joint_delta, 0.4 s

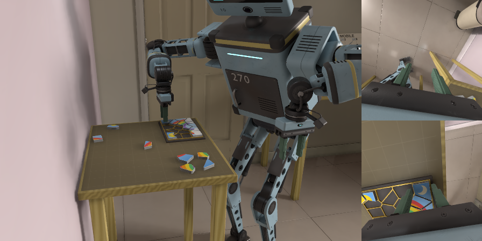R joints 96 76 -89 136 -108 80 89, 334 -313 41, 0 0 -100, -45 -89 0, 48. L joints -22 105 35 137 85 -72 -56, 340 338 94, 0 0 -100, 91 -41 0, 52. Torso joints 399. Base. Camera 1185 766 542, -62 -70 -35, -75 66 -1

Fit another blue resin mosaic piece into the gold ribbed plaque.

R530484531360561508149517 B500500500
